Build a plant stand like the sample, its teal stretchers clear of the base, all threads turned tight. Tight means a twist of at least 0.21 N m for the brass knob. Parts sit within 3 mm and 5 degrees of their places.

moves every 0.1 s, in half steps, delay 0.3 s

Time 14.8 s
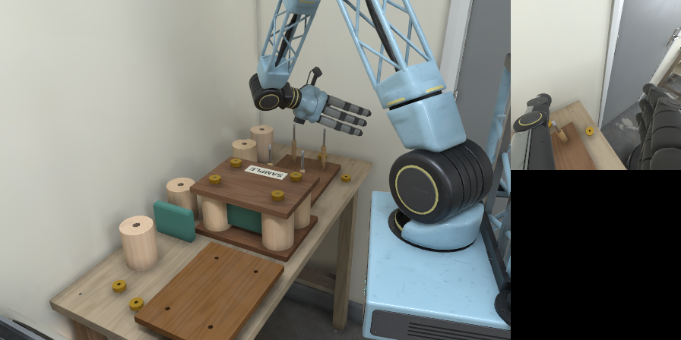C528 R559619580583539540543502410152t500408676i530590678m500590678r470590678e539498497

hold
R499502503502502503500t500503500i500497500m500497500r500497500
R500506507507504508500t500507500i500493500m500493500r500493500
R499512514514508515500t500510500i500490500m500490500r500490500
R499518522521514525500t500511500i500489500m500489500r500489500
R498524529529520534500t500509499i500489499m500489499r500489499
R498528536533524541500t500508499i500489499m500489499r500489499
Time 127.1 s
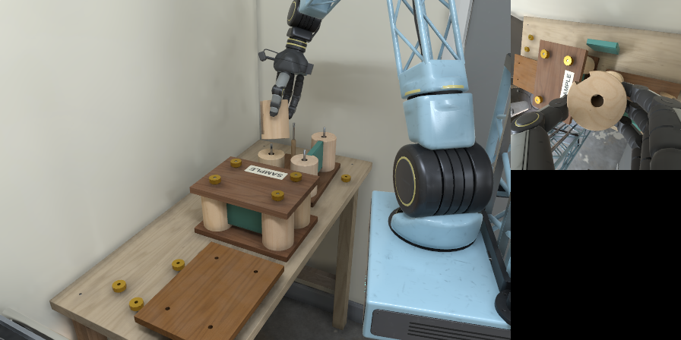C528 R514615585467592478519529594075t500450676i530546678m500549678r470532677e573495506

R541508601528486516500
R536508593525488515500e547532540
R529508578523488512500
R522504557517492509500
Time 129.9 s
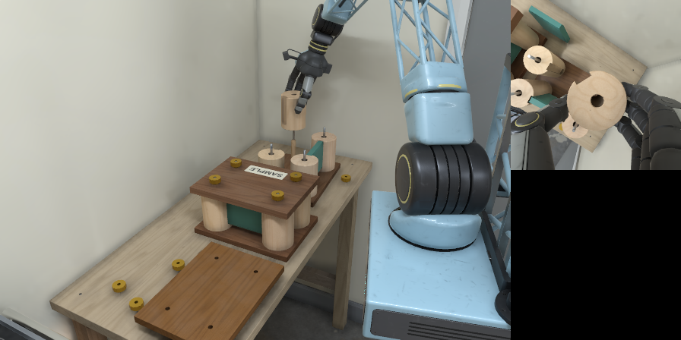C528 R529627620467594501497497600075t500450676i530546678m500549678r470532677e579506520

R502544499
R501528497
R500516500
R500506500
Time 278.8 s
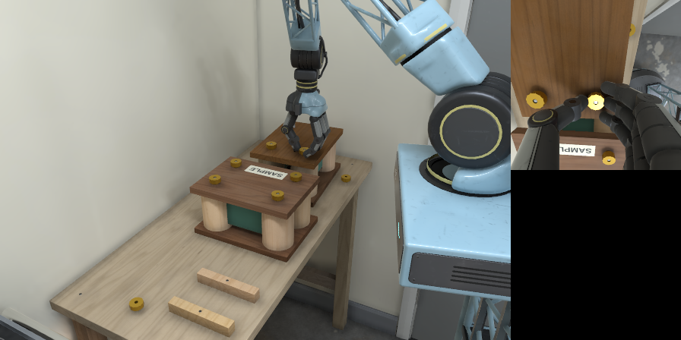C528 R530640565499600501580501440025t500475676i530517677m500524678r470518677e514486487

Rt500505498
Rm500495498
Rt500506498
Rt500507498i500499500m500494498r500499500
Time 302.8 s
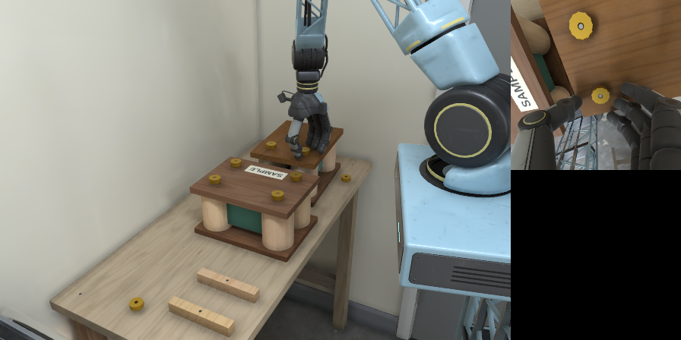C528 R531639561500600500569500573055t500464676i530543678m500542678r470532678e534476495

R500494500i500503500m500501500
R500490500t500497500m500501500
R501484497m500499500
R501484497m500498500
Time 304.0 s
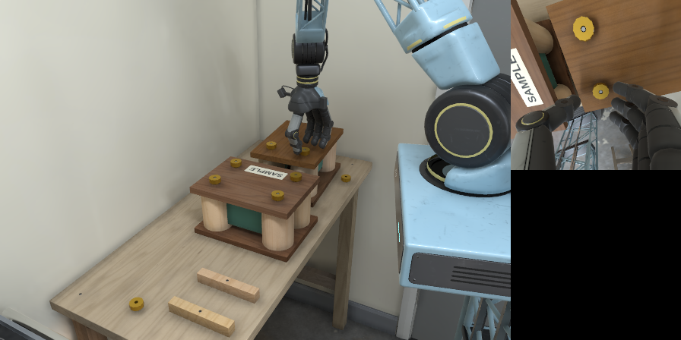C528 R531636561500600500569500573054t500461676i530538678m500538678r470538678e535473492

R497510518i500495500m500495500r500495500
R497516511t500503500i500499500m500498500
R499518503t500509498i500496499m500495499r500494499
R500518500t500501500i500499500m500499500r500499500
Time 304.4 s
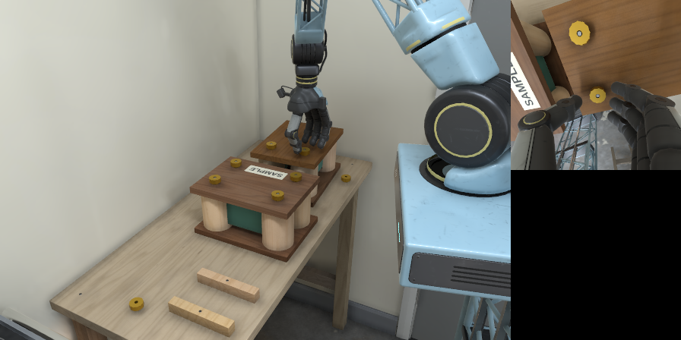C528 R530637564500600500569500573045t500465676i530533678m500533678r470533678e534475495

R500512500
R500508500
hold
Rr500501500
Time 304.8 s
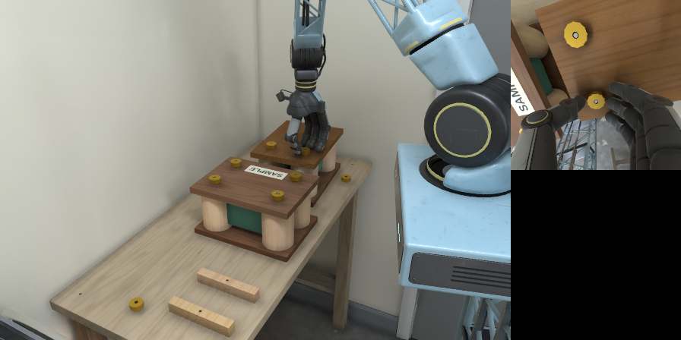C528 R530640565500600500569500573039t500468675i530531678m500531678r470530678e534477497

hold
Rt500501500i500499500m500498500r500498500
Rt500504500i500496500m500495500r500495500
R499502498500502500500
R499502498500504500500t500504500i500496500m500495500r500495500
Rt500504500i500496500m500495500r500495500
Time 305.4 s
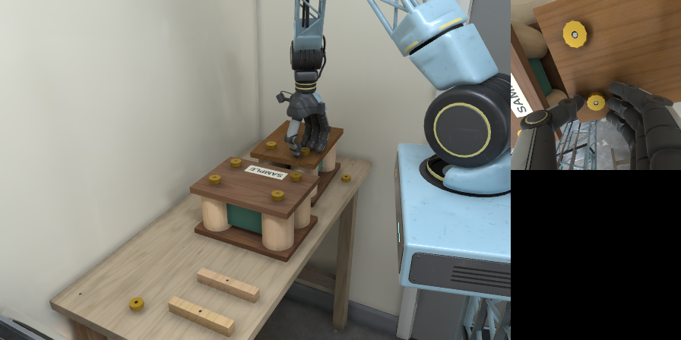C528 R530641565500600500569500573039t500468675i530531678m500530678r470530678e534478497

R499500498500502500500t500504500i500496500m500495500r500495500
R498500497500502500500t500504500i500496500m500499500r500495500
R498500497500504500500t500504501i500496501m500501500r500495500
R498500497500506500500t500504501i500496501r500495500
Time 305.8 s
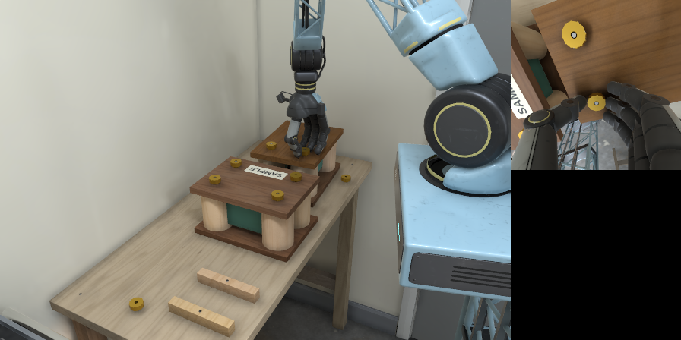C528 R530641565500600500570500571029t500472675i530526678m500525678r470524678e533478497

R498500497500518500500t500504500i500495500r500495500
R496500498500530500500t500505500i500494500r500495500
R497500499500538500500t500501500i500494500r500495500
R497500499500540500500i500494500r500495500
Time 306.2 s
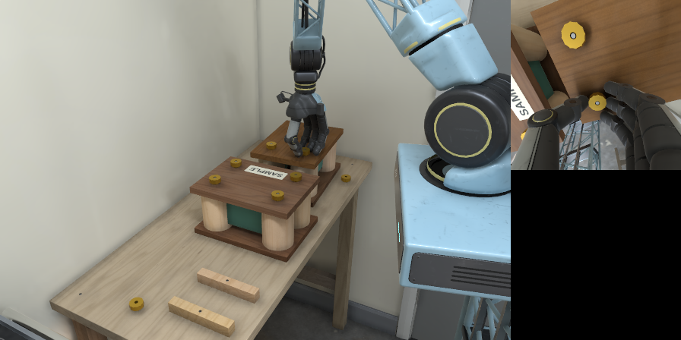C528 R530641564500600500576500565028t500477676i530520678m500528679r470517678e532478496

R499500498500540500500i500494500m500498499r500495500
R498500501500538500500i500494500r500495500
R498500501500538500500i500494500r500494500
R499500503500540500500i500494500
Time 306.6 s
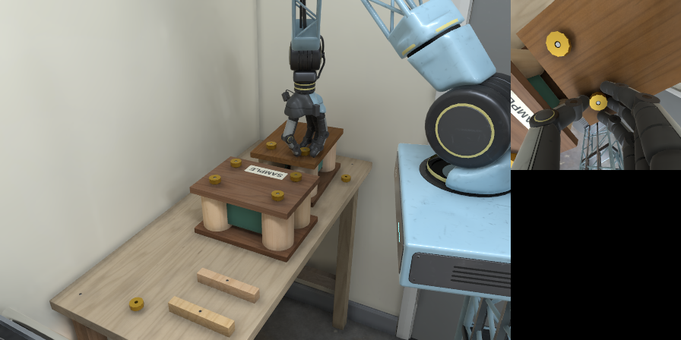C528 R529641564500600500590500544029t500477676i530514678m500530679r470512678e528479495

R499500503500540500500t500511496i500495498m500493498r500496498
R498500501500538500500t500520492i500492496m500488497r500492496
R498500501502538499500t500528487i500489493m500484495r500489493
R501498502502540499500t500522490i500492496r500492496
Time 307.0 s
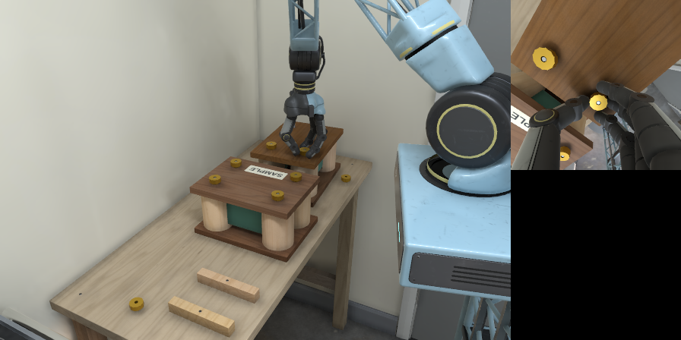C528 R529641564500600500599500514026t500479676i530507678m500529678r470506677e525481493

R504498502500540500500t500522490i500494497m500481495r500494497
R505498504500538500500t500521490m500479494
R502500499500500500500m500478494
hold
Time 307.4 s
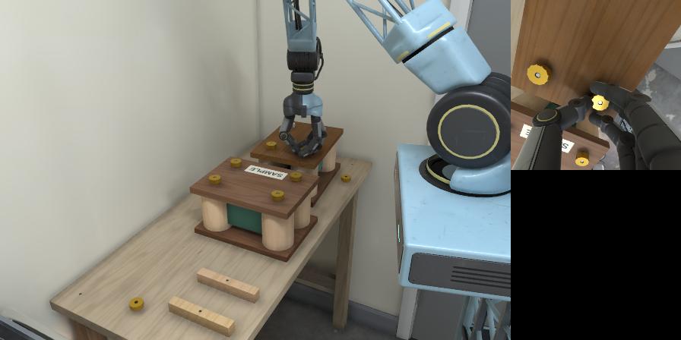C528 R528641564500600500599500487024t500483675i530498673m500531678r470497672e520483491

hold
hold
Ri500499500m500476493r500499500
R504500502
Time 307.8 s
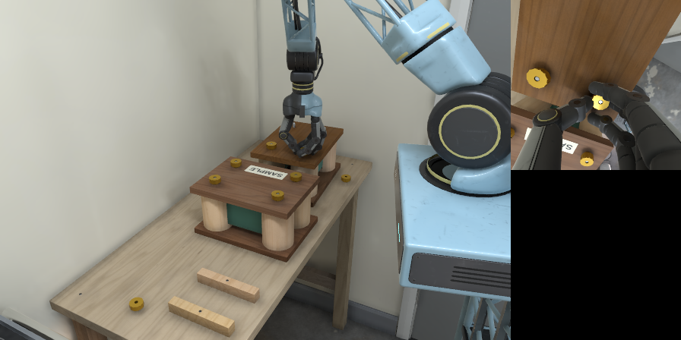C528 R528641564500600500600500491024t500484674i530497672m500531679r470496672e520483491

R504500502501506502500
R502500503501516502500
R502500503500522500500
R502500503500524500500
R502498503501526502500
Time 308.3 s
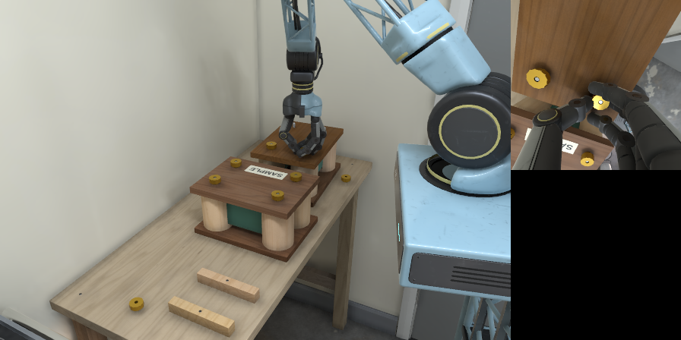C528 R528641564500600500599500488024t500484674i530496672m500531679r470495672e519483491

R503498505501526502500
R504498507501526502500
R504498507500524500500
R506498506500520500500t500519491i500499500m500475492r500499500
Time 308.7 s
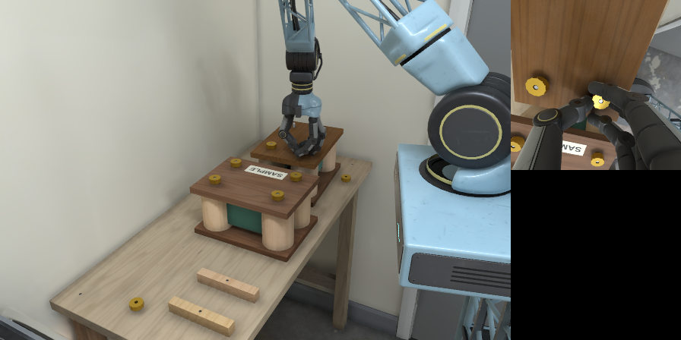C528 R528641564500600500595500469022t500485674i530496672m500531679r470495672e517485489

hold
hold
R506498506503502501500
R506498506503512501500
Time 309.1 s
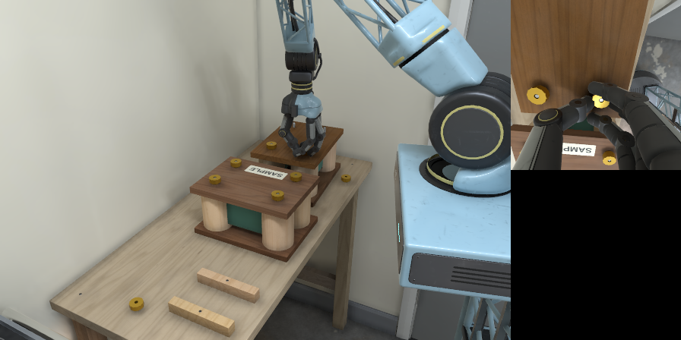C528 R527641564500600499591499458021t500486674i530495672m500530679r470495672e515486489

R504498507501522502500
R504498507500528500500
R504498507500528500500
R506498506503520501500
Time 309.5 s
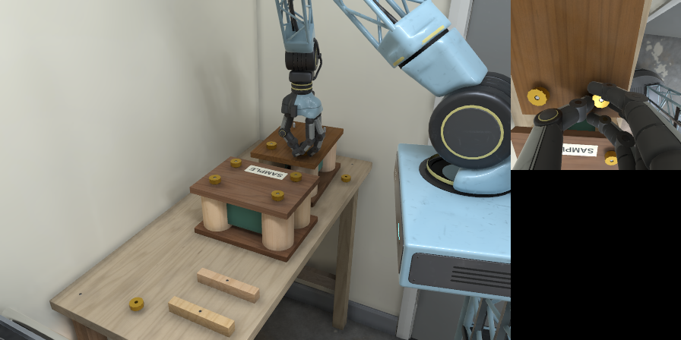C528 R527641564500600500587500452021t500486674i530494672m500530678r470494672e514486488

R506498506i500503501m500474491
hold
hold
R503496505500502500500t500509496i500502501m500486496
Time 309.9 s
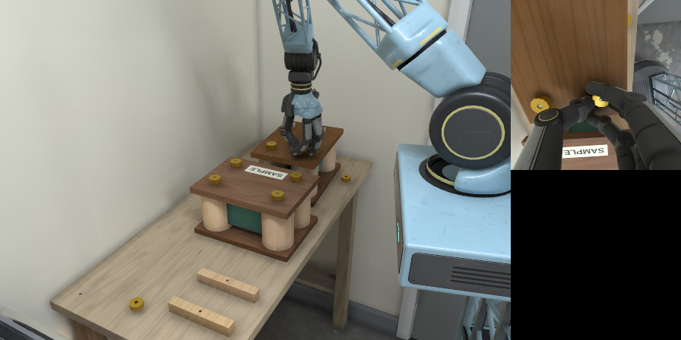C528 R527641564500600500581500441021t500486674i530492670m500531679r470494672e513487487

R502496503t500499500i500500501m500499500
R502496503i500501500m500501500r500501500
R502496503t500499500
Rt500499500i500502500m500500499r500502500
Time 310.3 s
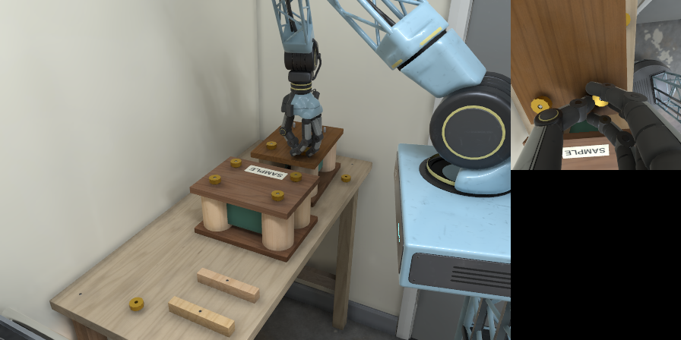C528 R527641564500600500580500440023t500485674i530492670m500532679r470494672e512487487

Rm500500499r500502500
R500500500t500495500i500506502m500504500r500506501
Rt500489501i500519505m500507500r500518504
Rt500483501i500528506m500511500r500524505
Rt500485501i500528506m500510500r500529505
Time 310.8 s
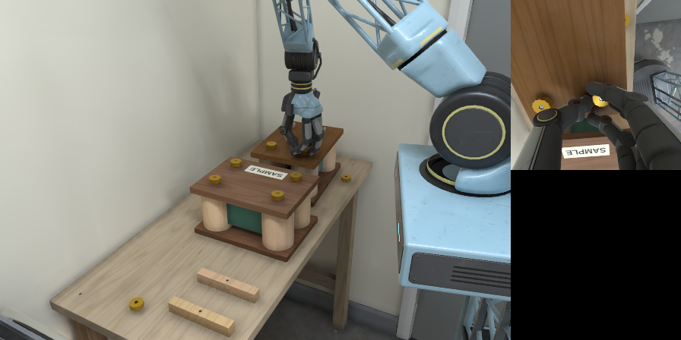C528 R527641565500600500580500440028t500483675i530495671m500534678r470497672e512487487

Rt500488501i500538507m500508500r500522503
Rt500494500i500535505r500516501
R501500497i500529502m500501499
Ri500506500m500499499r500504500
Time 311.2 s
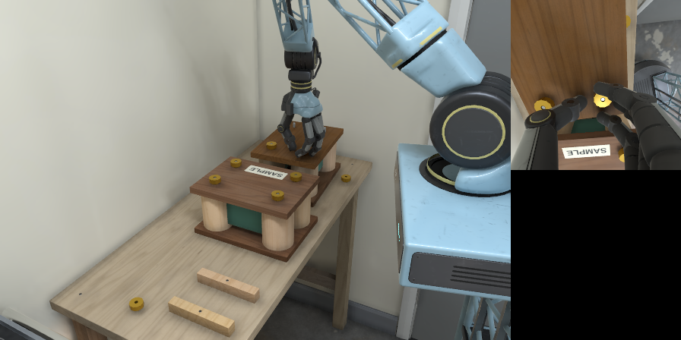C528 R527641565500600500580500440052t500468676i530515675m500544679r470522677e512487487

Ri500494500m500497500
Ri500489500m500497500
Rm500497500
Rm500497500
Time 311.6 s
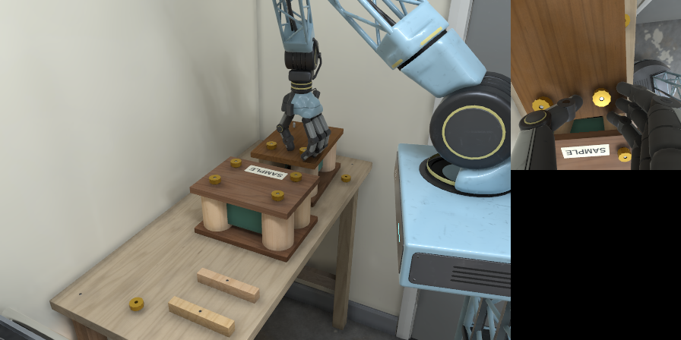C528 R527641565500600500580500440058t500464676i530544678m500546678r470533678e512487487

R500498500t500496500i500502500m500501500r500505500
R498494501m500501500
R498490501m500501500
R500484500m500499500
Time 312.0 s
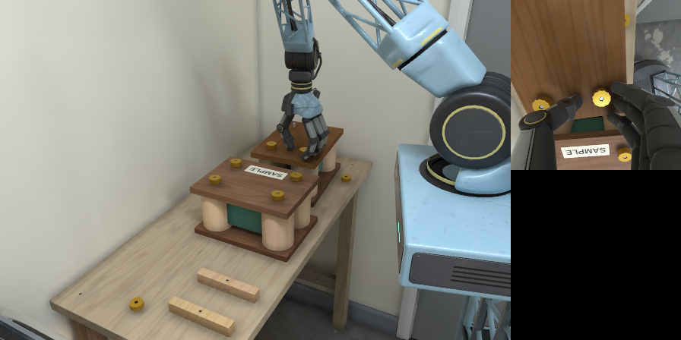C528 R527641565500600500580500440055t500464676i530535678m500542678r470534678e512487487

R500484500m500498500
R500486500m500497500
R498492501m500497500
R501496502m500497500
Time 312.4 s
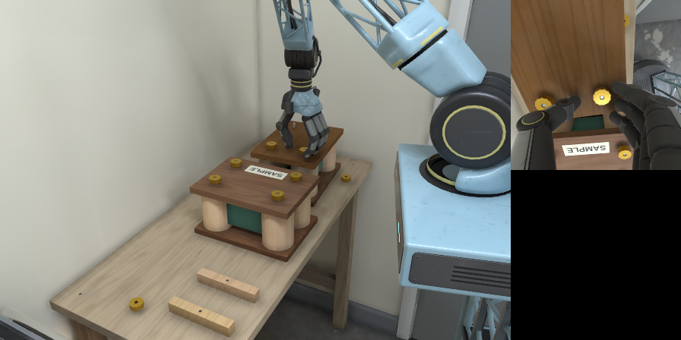C528 R527638565500600500580500440059t500461676i530537678m500543678r470538678e513486485

Rm500497500
Rm500497500
hold
R502504499t500503500i500496500m500497500r500497500
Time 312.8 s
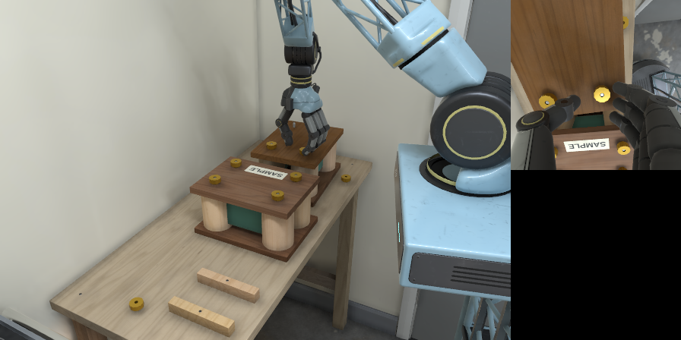C528 R527637565500600500580500440056t500461676i530537678m500540678r470538678e513485485

R509510499500496500500t500505500i500495500m500495500r500495500
R513516499500492500500i500495500m500495500
R516518500501490502500t500505500i500496500m500495500r500495500
R511514498501472502500t500503500i500498500m500499500r500499500
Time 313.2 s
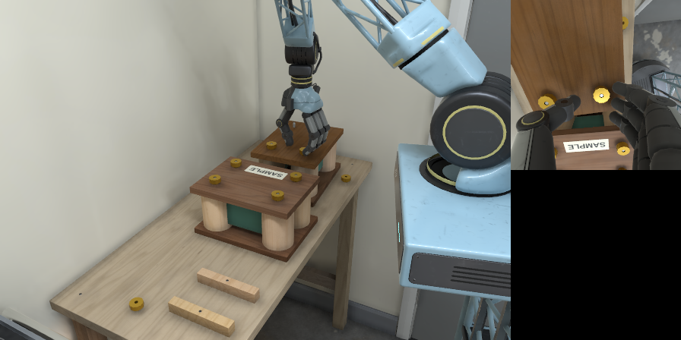C528 R528638565500600500581500442049t500463676i530534678m500535678r470535678e513485486

R508508498500438500500t500510498i500494499m500495499r500495499
R503502498500410500500t500501500i500499500m500498500r500498500
R502500499498398501500m500499500r500499500
R500498500498394501500m500500501
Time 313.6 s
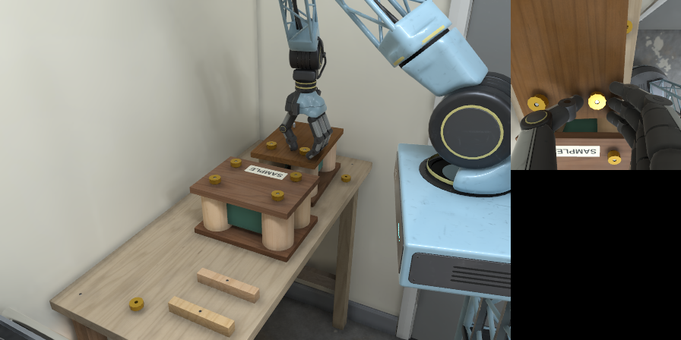C528 R530641565500600500595500469039t500469675i530529678m500531678r470531677e517484489

R500500500498392501500
R500500500501390502500
R502500499501388502500
R502498499498388501500
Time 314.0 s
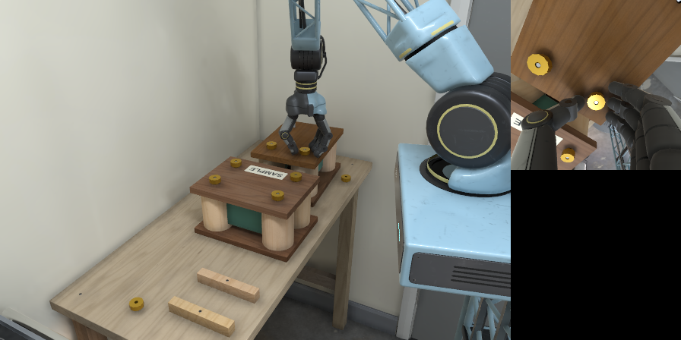C528 R530641565500600500594500534040t500468676i530530678m500531678r470530678e527480495

R502500499498388501500
R500500500498386501500
R502500499498384501500
R500498500498388501500
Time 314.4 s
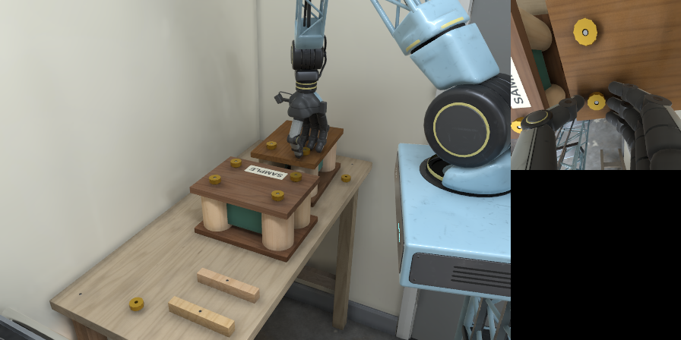C528 R530641565500600500542500591040t500468676i530530678m500531679r470530678e538476500

R500500500500422500500
R501500502501466502500
hold
R502500499500500500500
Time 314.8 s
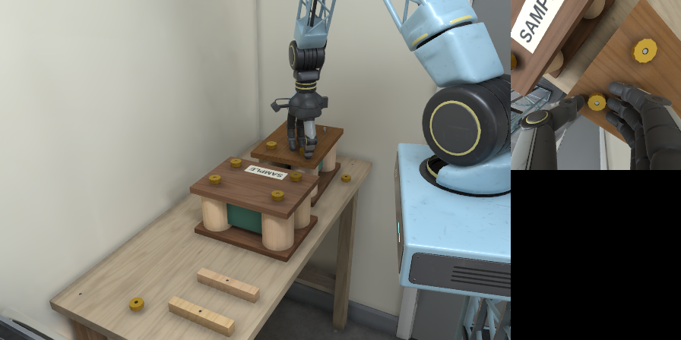C528 R531640565501600500470501595040t500468676i530530678m500531679r470531678e547475504

R502500499
Rt500501500i500499500m500498499
R499500498500502500500t500504500i500495500m500494499r500496500
hold
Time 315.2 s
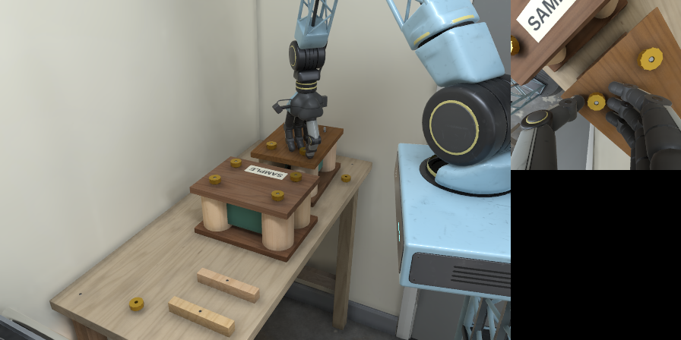C528 R531641565500600500467500594040t500468676i530530678m500531679r470531678e548475504

R501500497500504500500t500504500i500495500m500495500
Rt500504500i500495500m500501500r500496500
R502500496t500504500i500495500m500501500r500496500
R501500497498502501500t500504500i500495500
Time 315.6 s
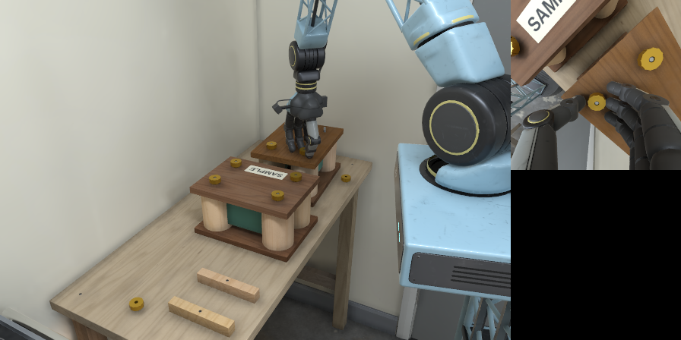C528 R531641565500600500468500595032t500471676i530526678m500527678r470527678e548475504

R501500497500504500500t500504500i500495500r500496500
R502500499500504500500t500504500i500495500r500496500
R501500497500516500500t500504500i500495500
R501500497500530500500t500504500i500495500r500496500
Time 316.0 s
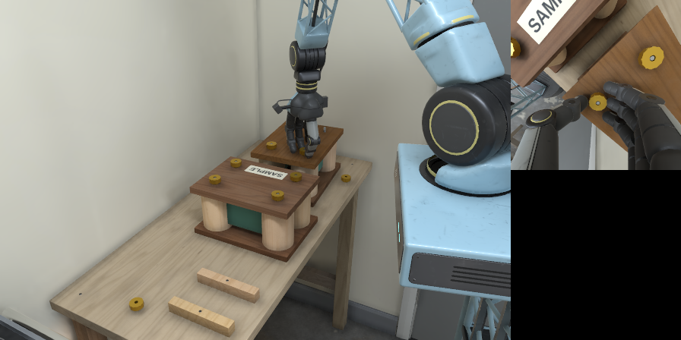C528 R531641564500600500470500595030t500476676i530519678m500529678r470523678e548475504

R498500497500538500500t500499500i500495500r500496500
R498500497500540500500i500495500m500499500
R499500498500542500500i500495500m500499500r500496500
R500500500500542500500i500495500r500496501
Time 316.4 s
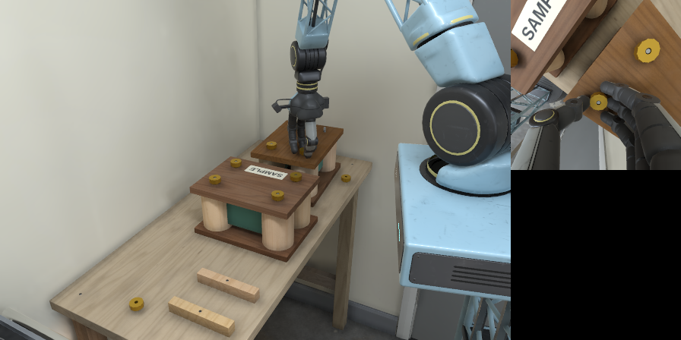C528 R531641564500600500487500599028t500478676i530515678m500529678r470519678e546475503

R497500499500542500500i500495500
R497500499499540498500r500496500
R499500498499540498500r500494500
R499500498502540499500
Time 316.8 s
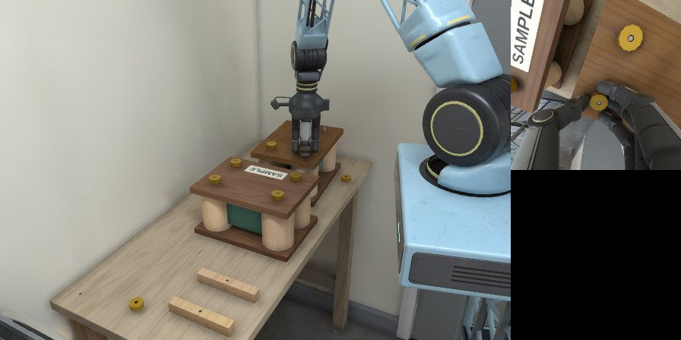C528 R530641564499600499517501599030t500476676i530509678m500530679r470515678e542475501

R500500500502542499500r500495500
R497500499500540500500t500507498i500496498m500495498r500497498
R497500502500540500500t500517494i500491496m500489497r500493496
R497498502500540500500t500526489i500486494m500485496r500489494
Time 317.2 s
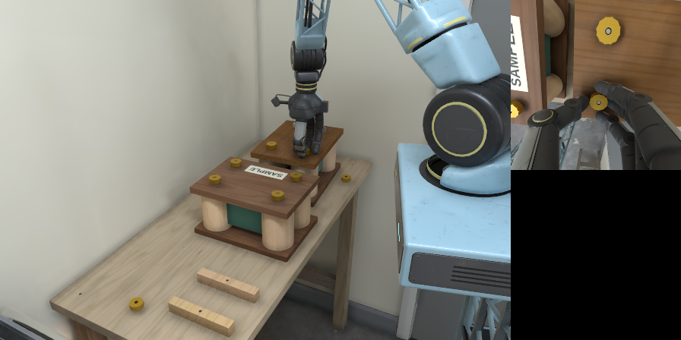C528 R530641564500600500544500590031t500476676i530507678m500530679r470509678e538476499

R498498501500542500500t500523489m500485495
R499498503502542499500t500522490i500492497m500482495r500492497
R501498506502542499500i500495498m500479494
R501498506500540500500
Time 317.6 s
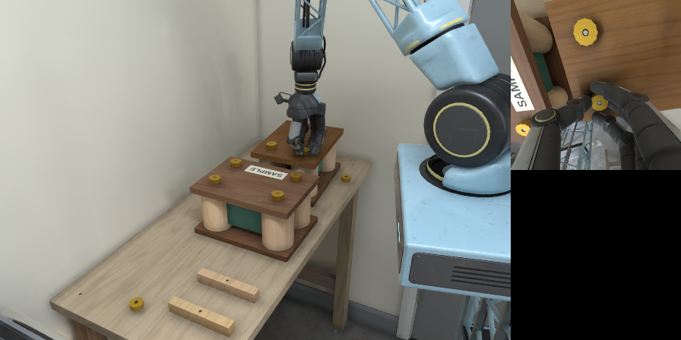C528 R529641563499600499568501573023t500483674i530495673m500530678r470500673e534478497

R500500500500496500500
Rt500519491m500477493
Rm500476493r500499500
R503500501500500500500
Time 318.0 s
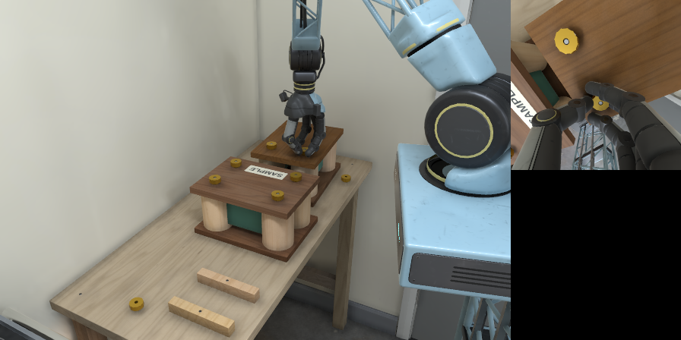C528 R529641563499600500580501560024t500484673i530491672m500532679r470496672e531478496

hold
hold
R503500501500508500500
R503500501500518500500
R503500501500524500500
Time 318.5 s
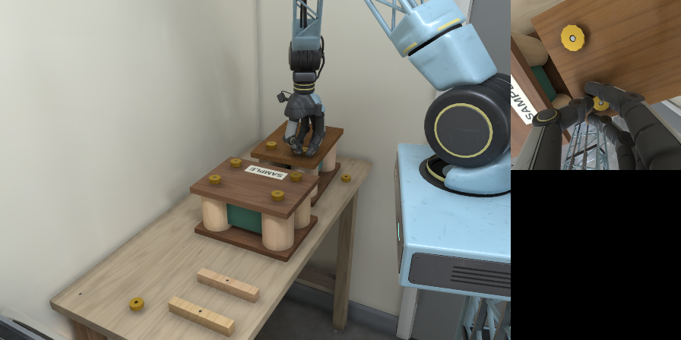C528 R529641563500600500577500564023t500485673i530491671m500532679r470495672e531478496

R503500501500526500500
R503500501500526500500
R503500501500526500500
R502500503500526500500
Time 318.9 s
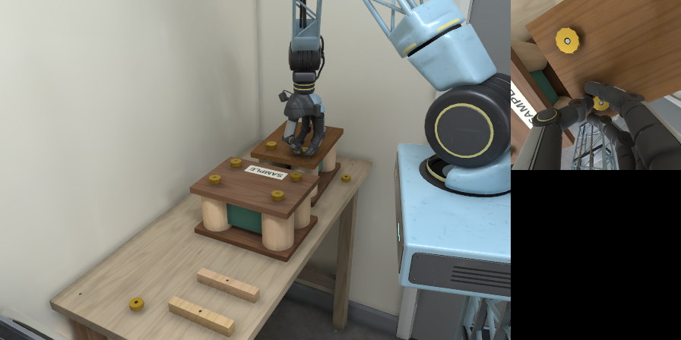C528 R529641563500600500584500555024t500485673i530491671m500532679r470495672e530478495

R500498504500526500500
R501498506500518500500t500518492m500475492
hold
Ri500499500m500475492
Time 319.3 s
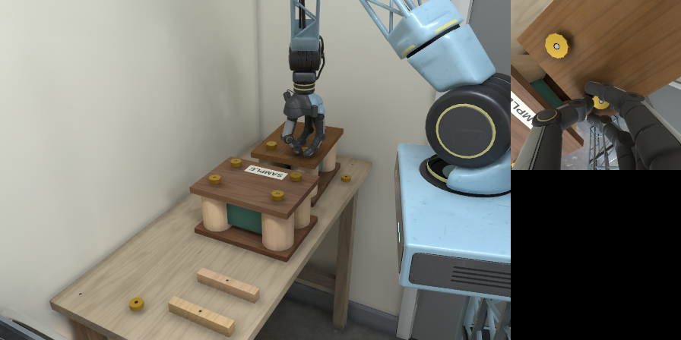C528 R529641563500600500592500540023t500485673i530491671m500532679r470495672e527479493

hold
R501500506500502500500r500499500
R501498506500510500500
R501498506500522500500
R503498505502528499500m500474492
